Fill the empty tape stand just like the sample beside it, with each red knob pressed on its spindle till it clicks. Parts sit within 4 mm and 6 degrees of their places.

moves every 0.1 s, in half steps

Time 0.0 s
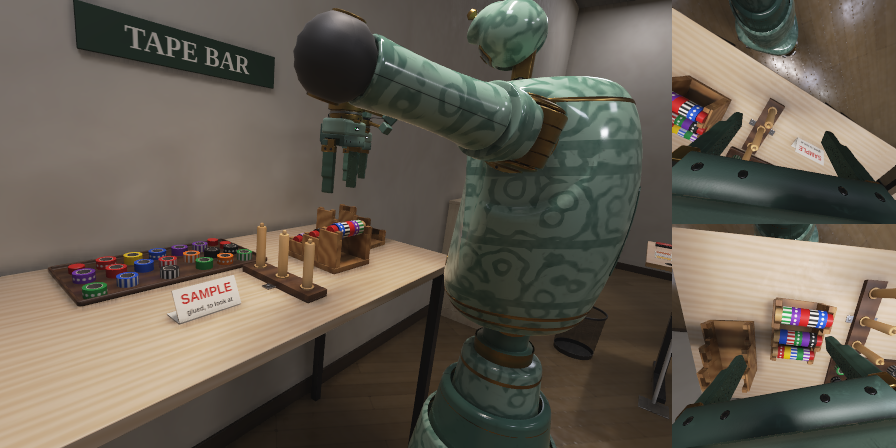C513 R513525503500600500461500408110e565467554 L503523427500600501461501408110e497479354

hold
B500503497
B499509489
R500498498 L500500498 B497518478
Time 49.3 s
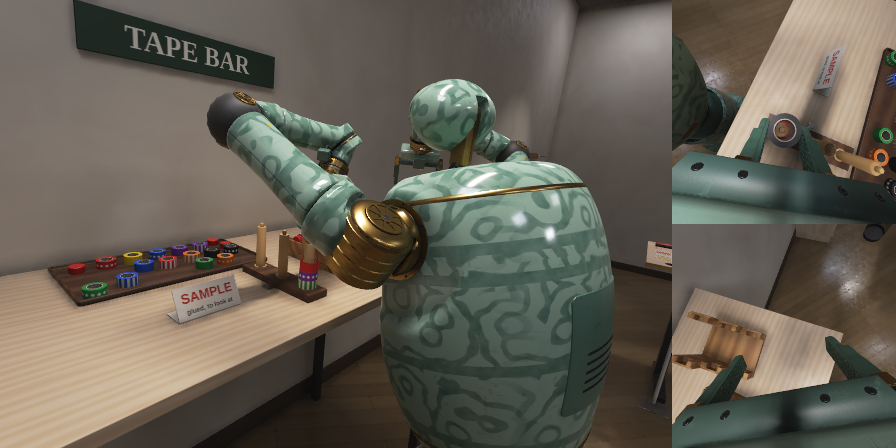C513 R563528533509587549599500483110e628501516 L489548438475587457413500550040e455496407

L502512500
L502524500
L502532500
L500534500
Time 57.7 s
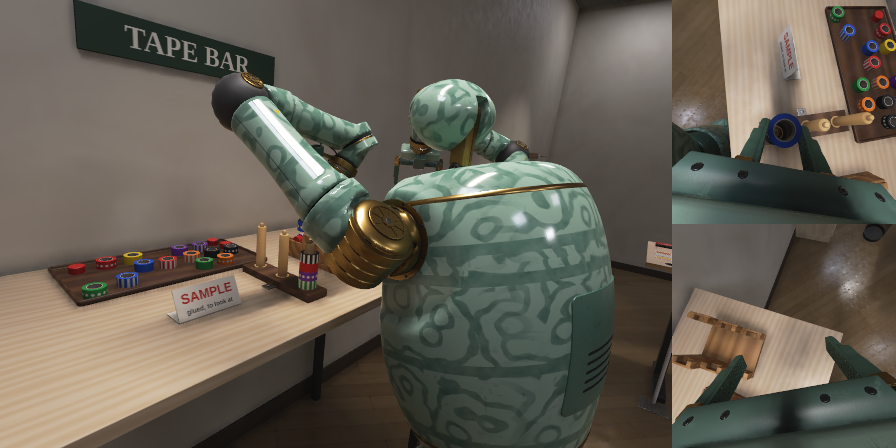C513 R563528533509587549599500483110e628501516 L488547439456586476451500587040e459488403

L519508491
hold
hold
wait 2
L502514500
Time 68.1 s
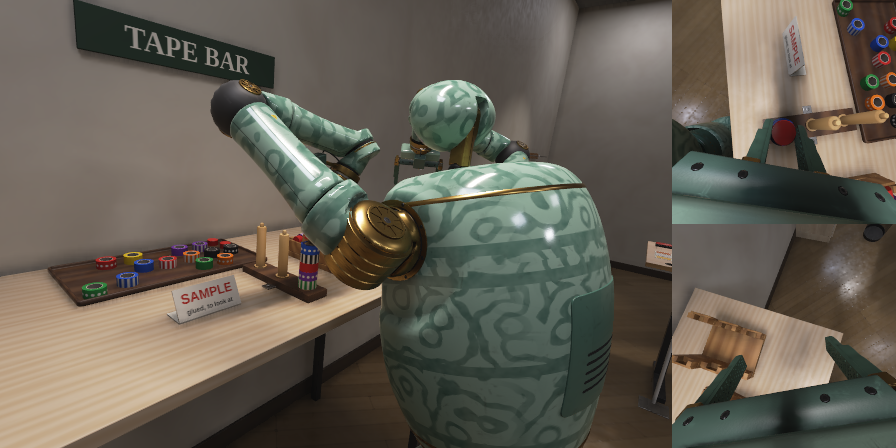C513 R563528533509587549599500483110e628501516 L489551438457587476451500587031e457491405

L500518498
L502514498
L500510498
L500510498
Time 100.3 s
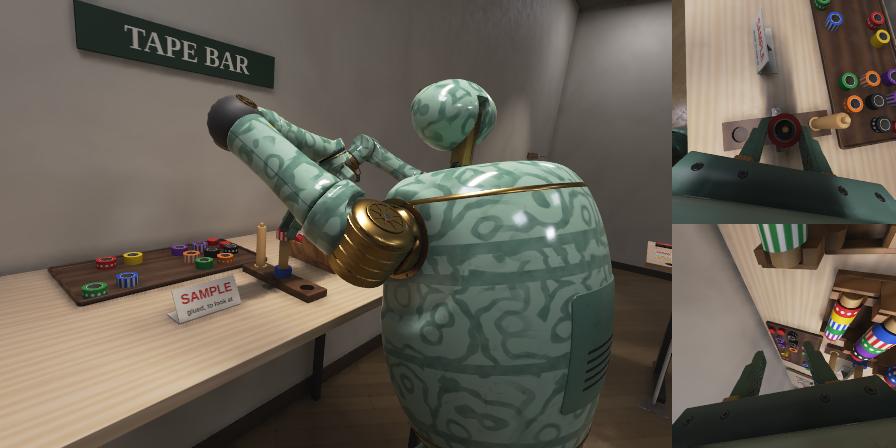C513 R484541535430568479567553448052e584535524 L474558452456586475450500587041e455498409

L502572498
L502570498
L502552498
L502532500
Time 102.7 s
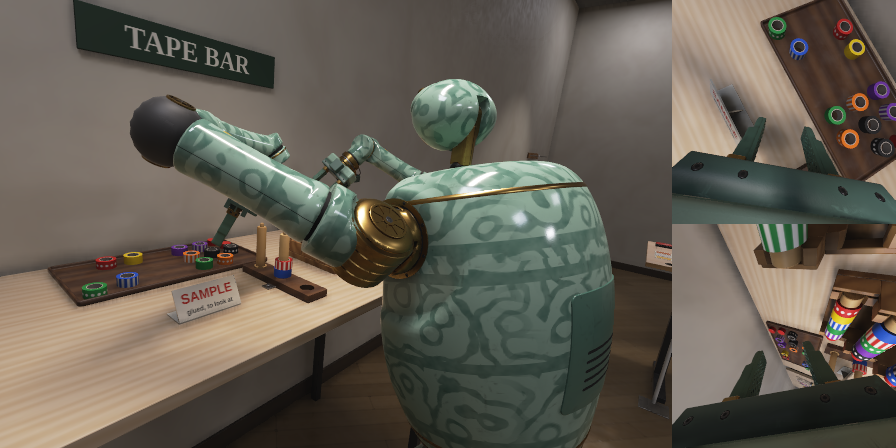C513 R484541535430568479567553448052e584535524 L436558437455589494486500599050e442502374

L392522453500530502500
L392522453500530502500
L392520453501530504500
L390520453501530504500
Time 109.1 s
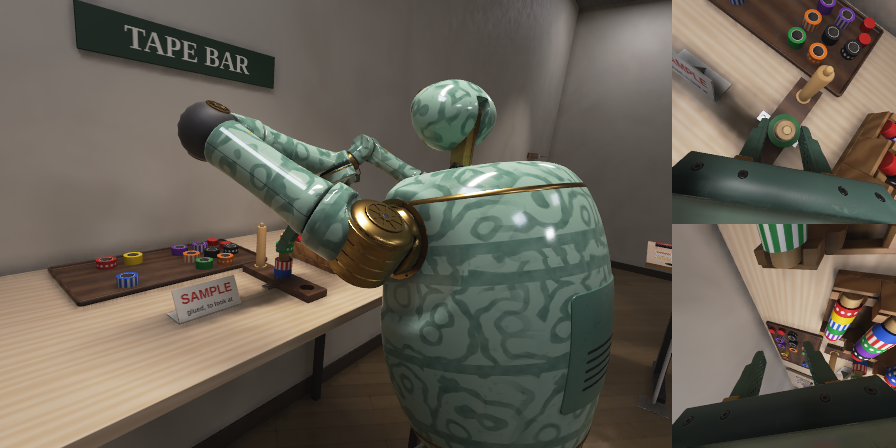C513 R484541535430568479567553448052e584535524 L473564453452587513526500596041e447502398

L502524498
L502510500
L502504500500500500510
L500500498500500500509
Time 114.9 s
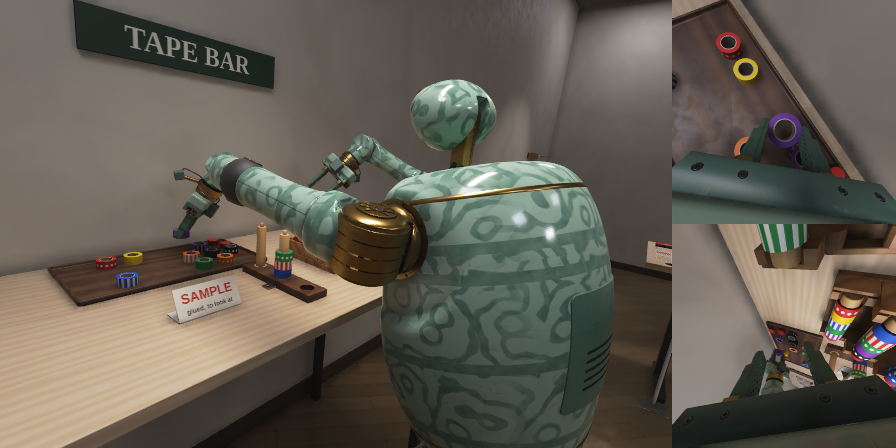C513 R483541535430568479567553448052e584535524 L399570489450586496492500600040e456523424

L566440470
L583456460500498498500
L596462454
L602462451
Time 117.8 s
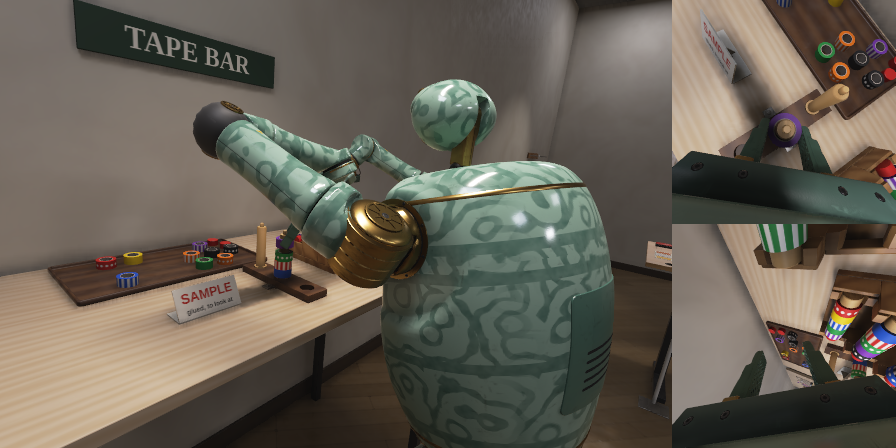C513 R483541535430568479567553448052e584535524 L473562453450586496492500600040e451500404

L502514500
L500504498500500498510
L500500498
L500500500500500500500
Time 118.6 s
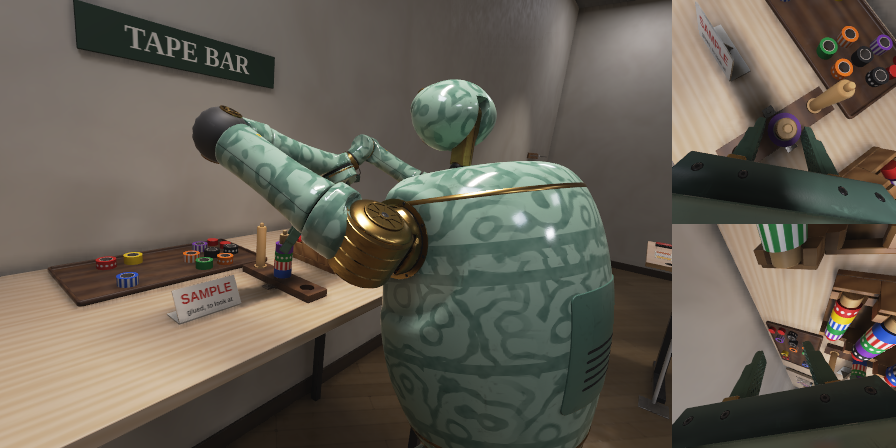C513 R484541535430568479567553448052e584535524 L474564453450587496492500600050e450502405

L502482500
L504460499
L507428503
L503406510
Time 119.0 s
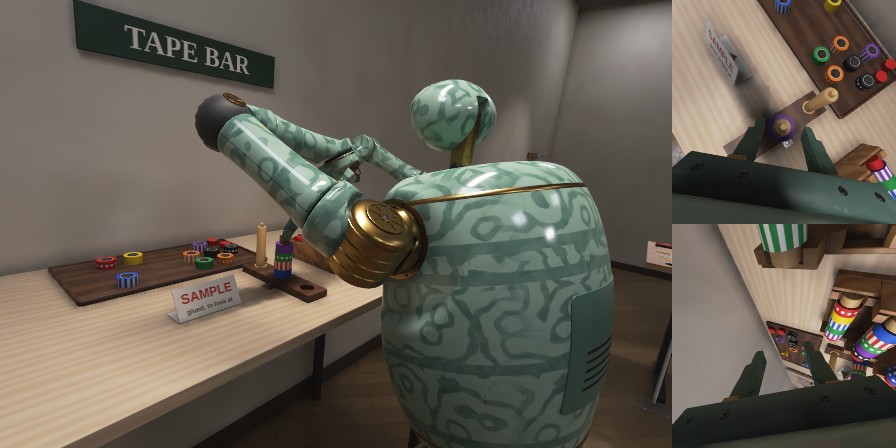C513 R483541535430568479567553448052e584535524 L474553453450587496492500600050e452497403

L477418534500504500500
L446448560500506500500
L422486578500508500500
L413512583500508502500
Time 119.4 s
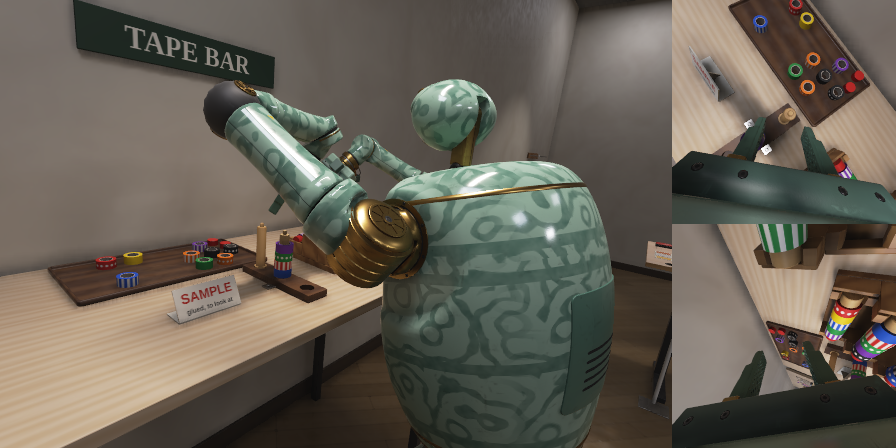C513 R484541535430568479567553448052e584535524 L463544467451587498496501600050e455492403

L411524583500508502500
L411526585500508502500
L409528586502510502500
L409530584503510504500
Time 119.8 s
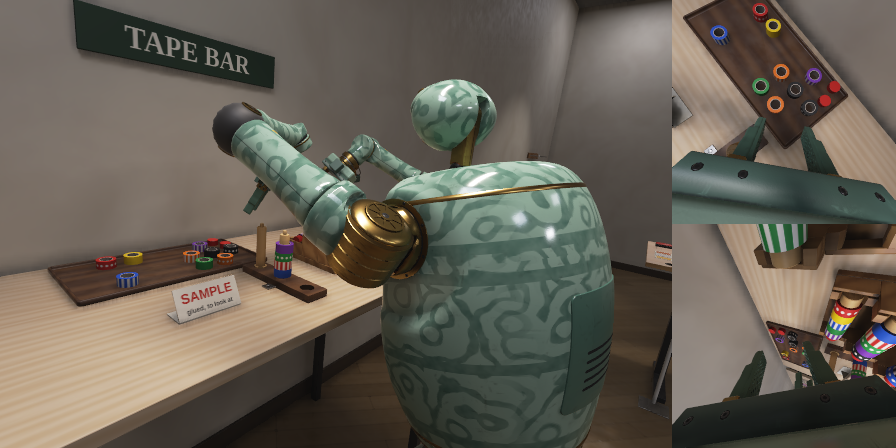C513 R484541535430568480567553448052e584535524 L444549485451587501502500600050e456499412

L412538579503510504500
L422550574500510502500
L445568552500508502500
L470578531502506502500
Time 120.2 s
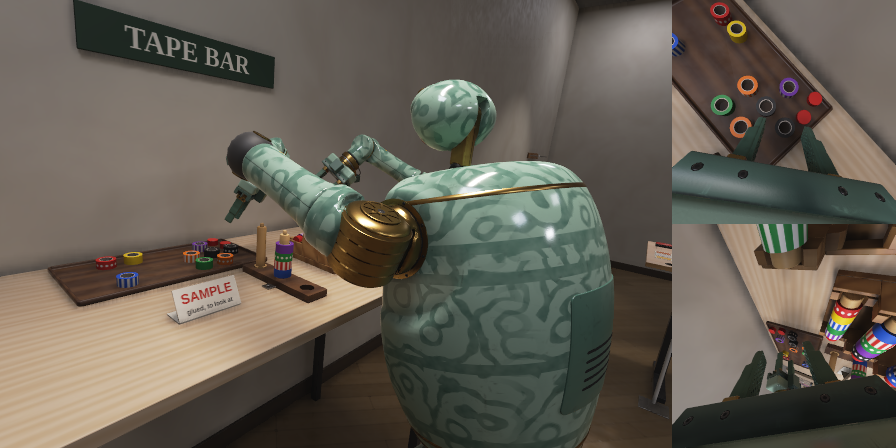C513 R484541535430568479567553448052e584535524 L430561499451587503508501600050e459511424

L488566512502504502500
L496542503
L500520500
hold
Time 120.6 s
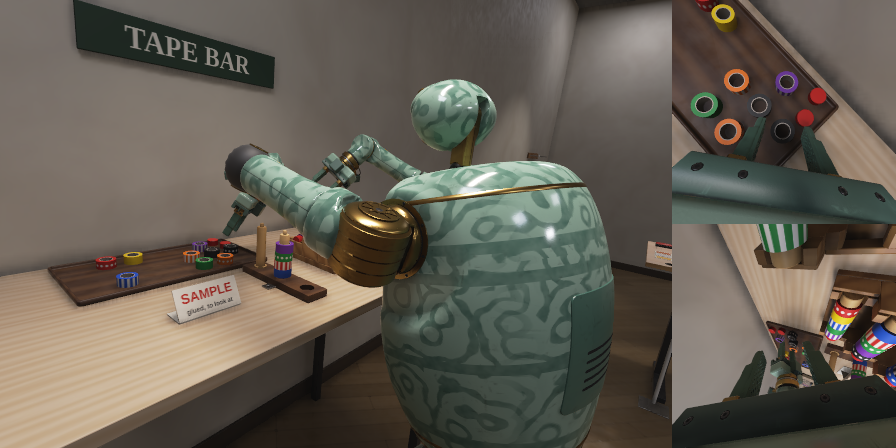C513 R484541535430568479567553448052e584535524 L429569500451587504509500600050e458517425

hold
hold
L502498498
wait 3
L502512502
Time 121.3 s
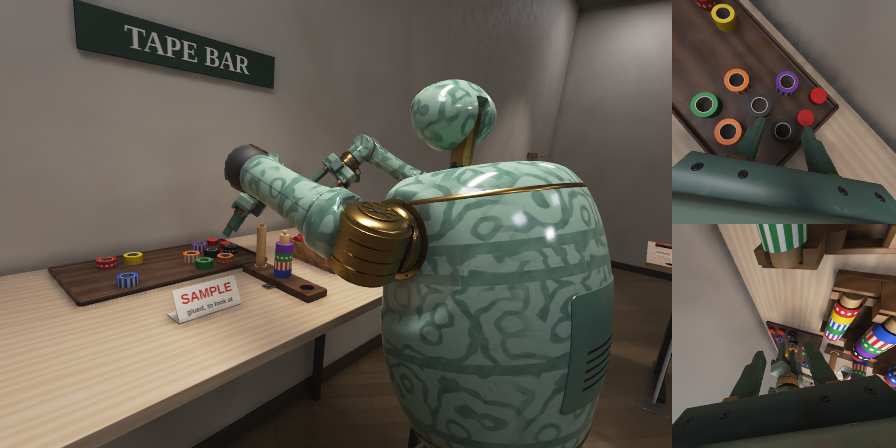C513 R484541535430568479567553448052e584535524 L429569500451587504509500600050e458517425

L502528502500502500500
L502546502
L502556502
L502548502
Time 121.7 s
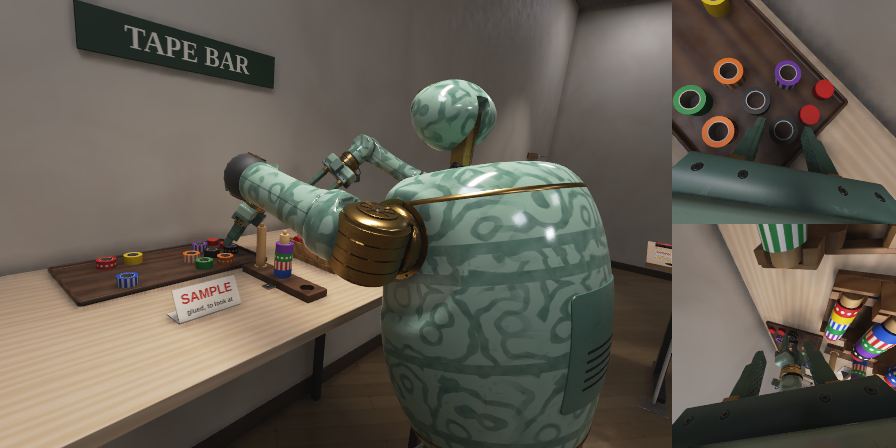C513 R483541535430568479567553448052e584535524 L429578500451587505509500600050e457522426

L502530500
L502512500
L500504498500500500487
hold
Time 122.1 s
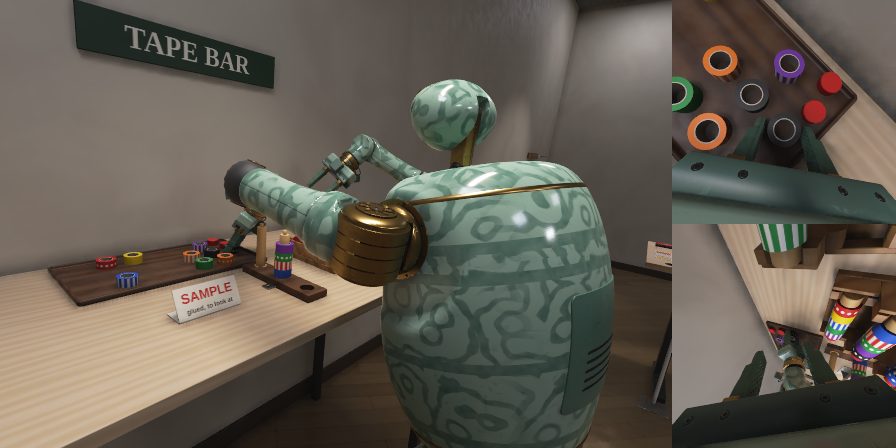C513 R484541535430568479567553448052e584535524 L429583501451587505510500600042e457524426

L500496498
hold
L502496500500500502495
L502498500
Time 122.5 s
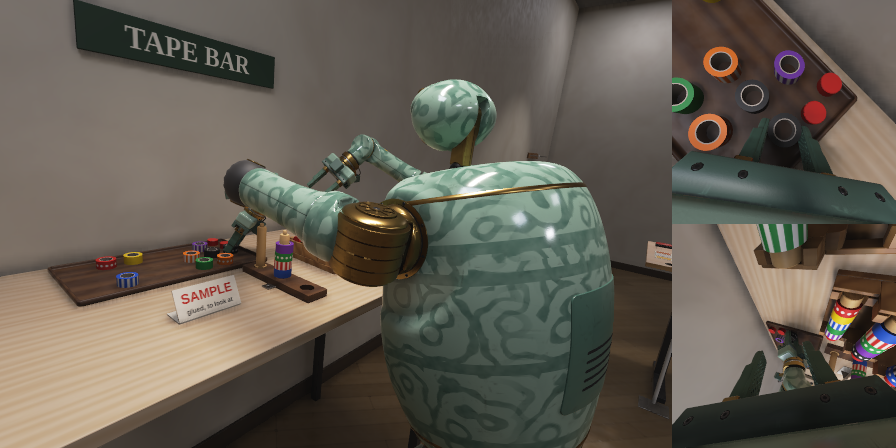C513 R484541535430568479567553448052e584535524 L429582500450587505510500600041e457524426

L502498500500500500500
hold
hold
L500484498
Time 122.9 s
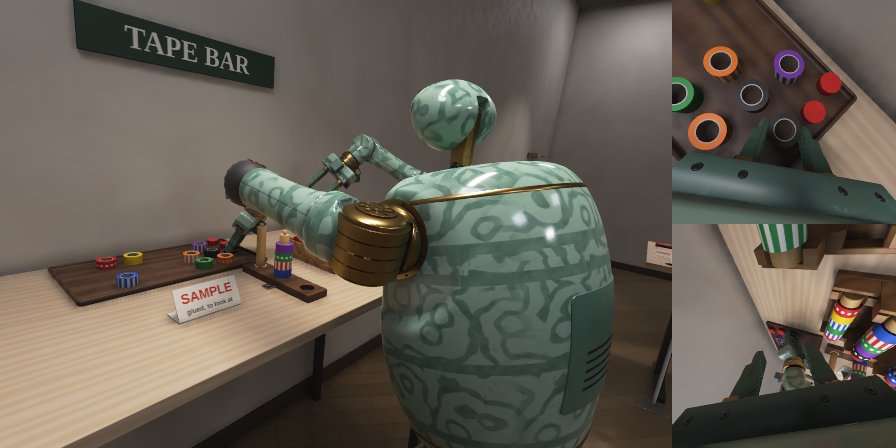C513 R484541535430568479567553448052e584535524 L429582501450587505510500600041e457524426

L500464498
L502434498
L505410495
L520400481
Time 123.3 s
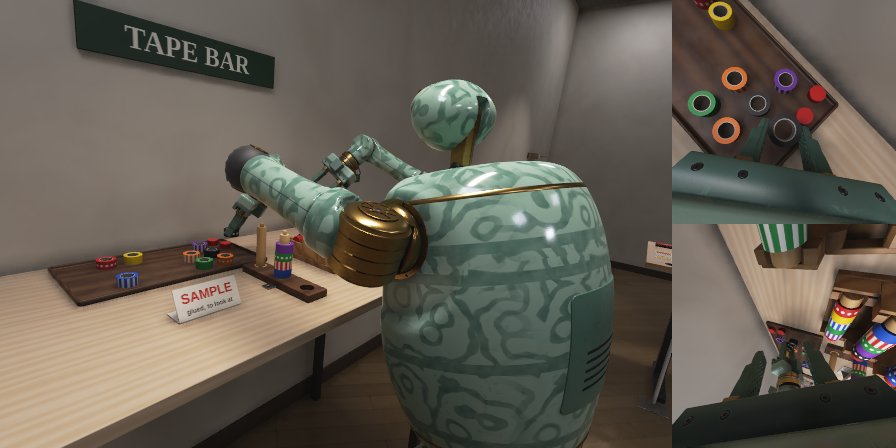C513 R484541535430568479567553448052e584535524 L430567500450587505510500600041e458517425

L535406463
L554426442
L568446426
L575460418500498498500
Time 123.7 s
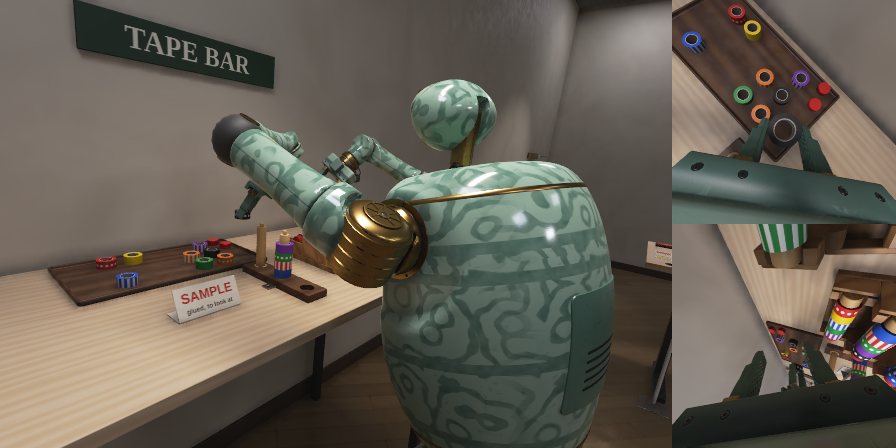C513 R484541535430568479567553448052e584535524 L442553487450586505510500599041e455504414

L577464418500498498500
L577466418
L577468418
L579476416
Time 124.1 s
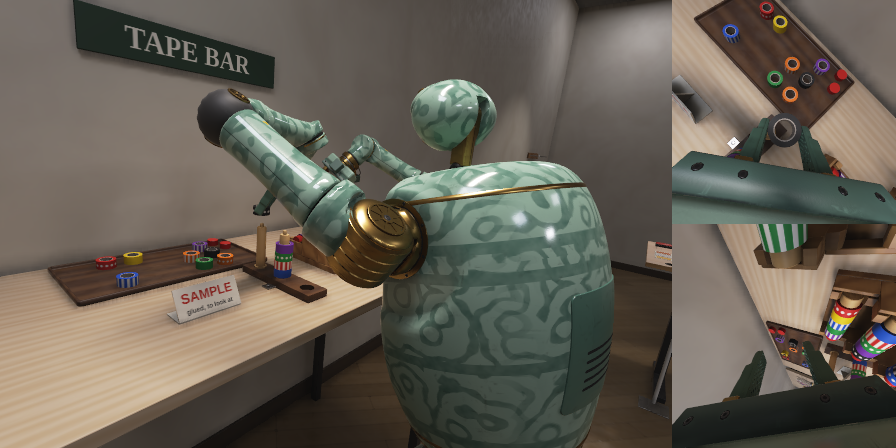C513 R484541535430568479567553448052e584535524 L458546469450586505510499600041e453495403

L579486416
L570502425
L558514439
L538516458500500498500
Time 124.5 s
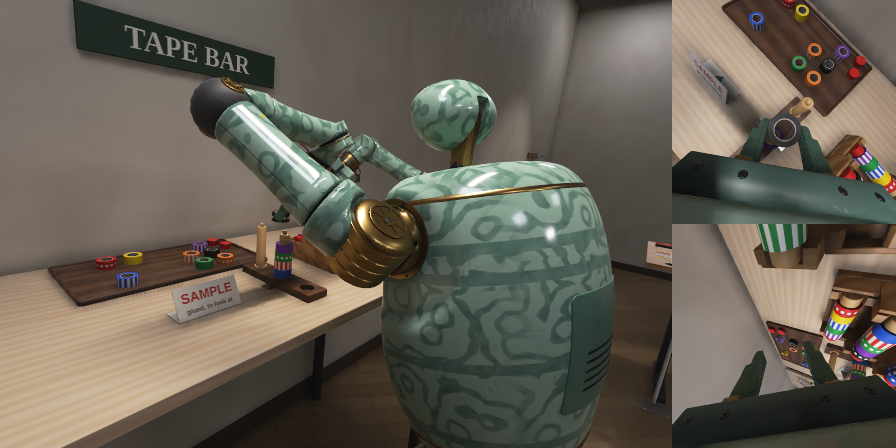C513 R484541535430568479567553448052e584535524 L471547455450586505510500600041e453492397

L525512474
L512508486
hold
hold
hold
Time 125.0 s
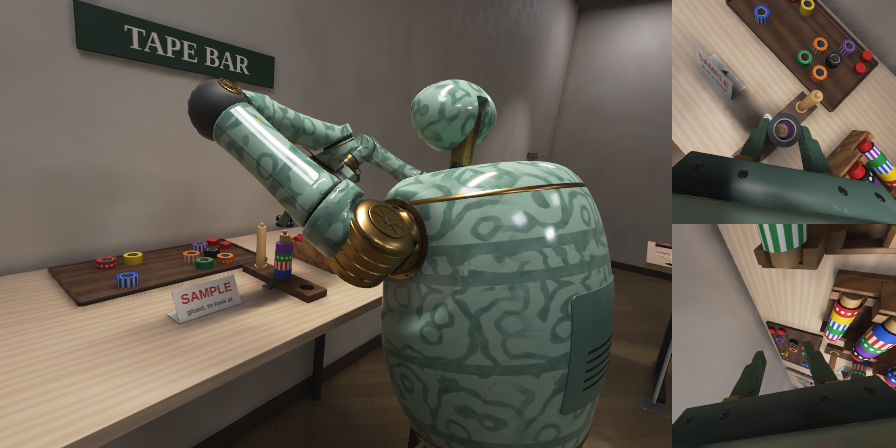C513 R484541535430568479567553448052e584535524 L473548453450587505510500600041e452492396

hold
L504514499
L506528499
L504534497
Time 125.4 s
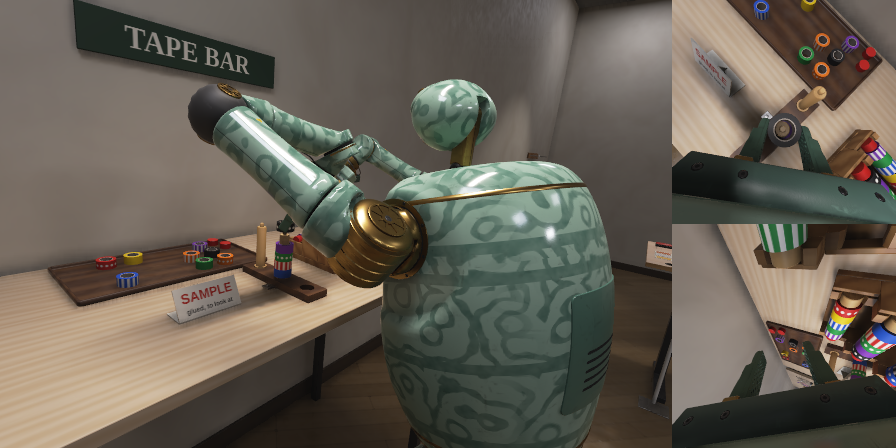C513 R484541535430568479567553448052e584535524 L474552453450587505510500600041e451494398

L502534498
L502532498
L502526500
L502516500
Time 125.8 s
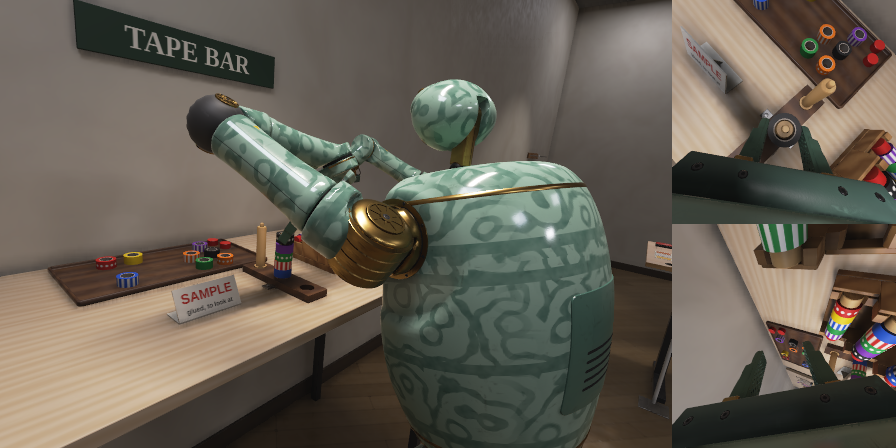C513 R484541535430568479567553448052e584535524 L474559453450586505510500600041e450498400

L500506498500500500510
L500500498500500500509
hold
L502498500
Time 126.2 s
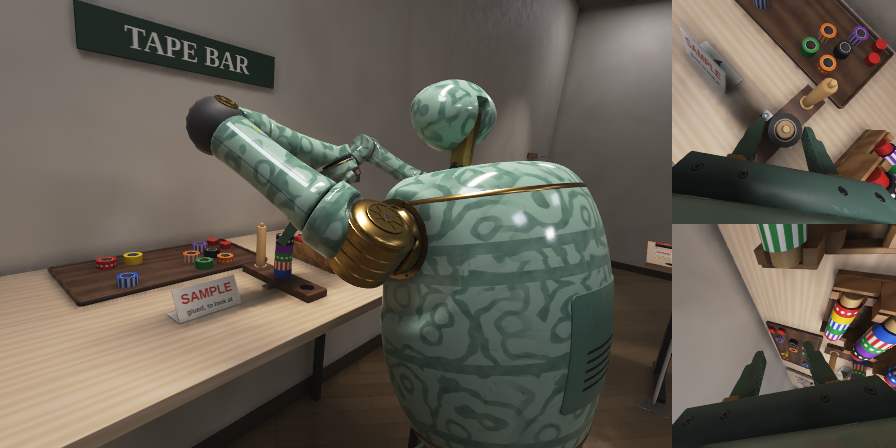C513 R484541535430568479567553448052e584535524 L473559452450587505509500600051e450498400

hold
hold
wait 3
L502482500
L504460499500500500491
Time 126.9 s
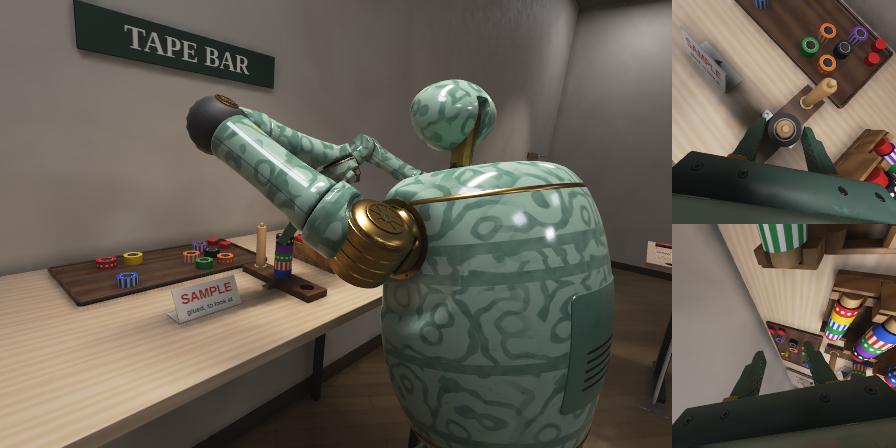C513 R483541535430568479567553448052e584535524 L474558453450587505510500600050e450498400

L499432508500502500500
L485418522500508498500
L454448549500516498500
L426492573500522498500
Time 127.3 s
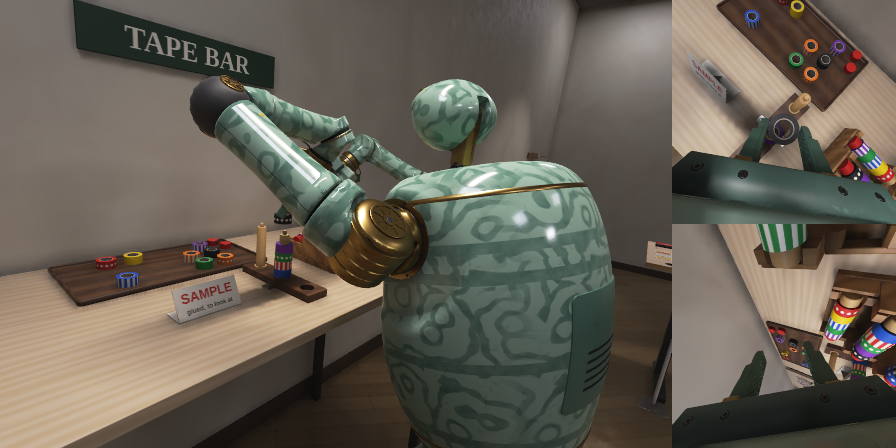C513 R484541535430568479567553448052e584535524 L470544458452587508516500599042e452492396

L411522583498524498500
L409528586500526498500
L409530584502528500500
L409530584502528500500
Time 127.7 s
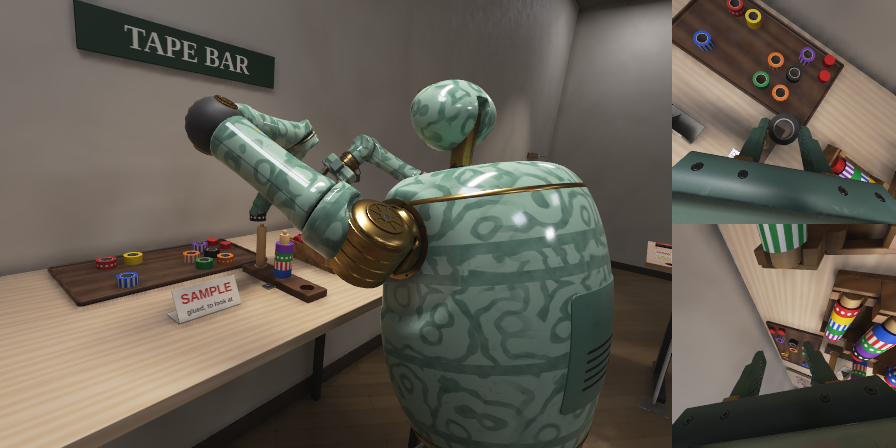C513 R484541535430568479567553448052e584535524 L451549476456588516534500594042e449500400

L409530584500526502500
L411530583500526502500
L411530583502528502500
L411530583503528504500
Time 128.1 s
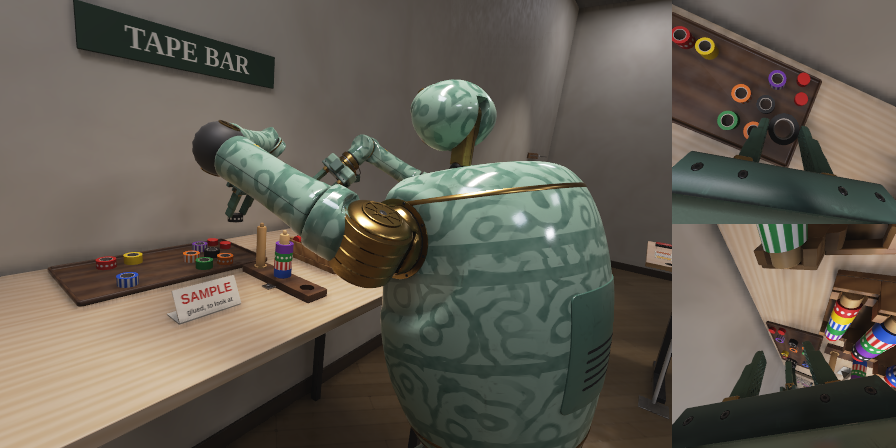C513 R484541535430568480567553448052e584535524 L432555495460589524551500586042e449509409

L415528581503524504500
L420524576503524504500
L434528562503520504500
L450536548505518505500
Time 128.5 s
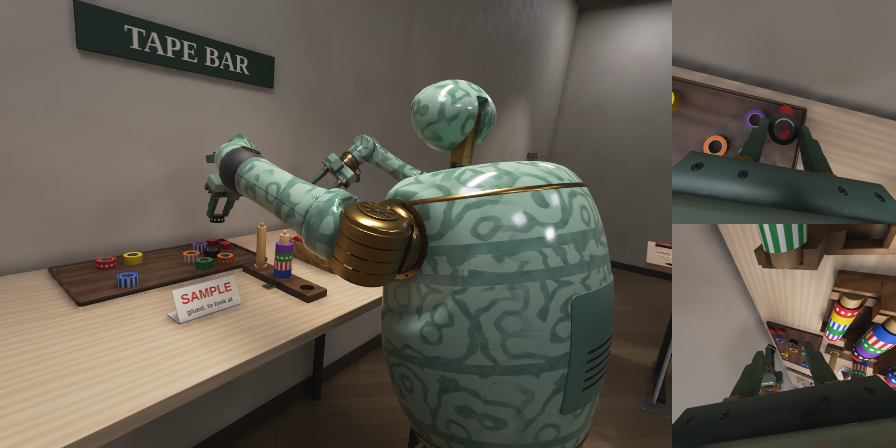C513 R484541535430568480567553448052e584535524 L416560511464588531565500576042e457519425

L463540536503514506500
L479538521503510504500
L495534509
L498520500500502502500
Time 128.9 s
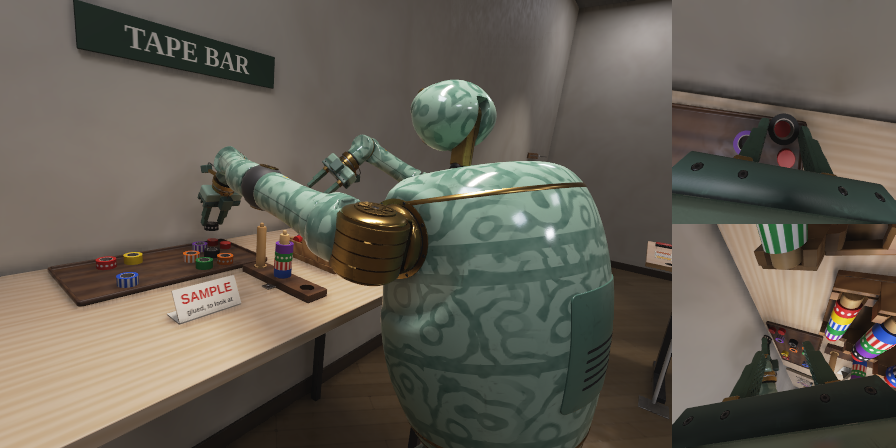C513 R484541535430568479567553448052e584535524 L411567516465587535571500571042e463527432

hold
hold
hold
hold
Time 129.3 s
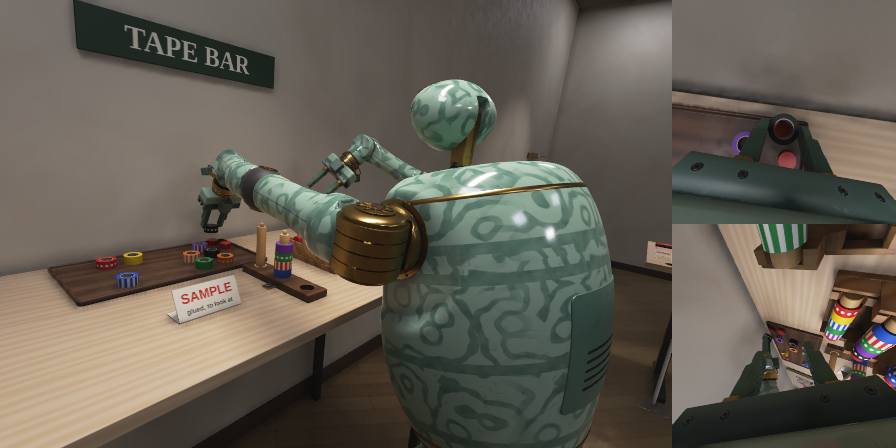C513 R484541535430568479567553448052e584535524 L410569516465587535571500570042e464527433

L507498495500502500500
L518498487500506500500
L532498471502510500500
L545498461502514498500
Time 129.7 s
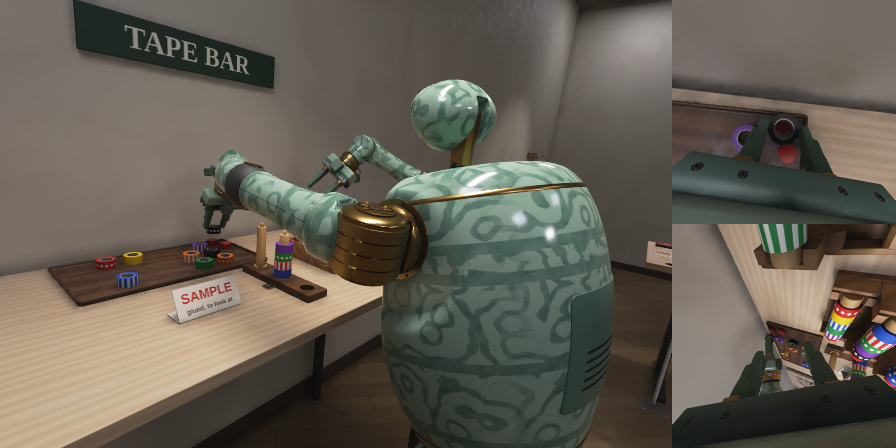C513 R484541535430568479567553448052e584535524 L413569514465587536573501568042e455525424

L554498456500516498500
L556498456500518498500
L556498456500518498500
L554500456500518498500
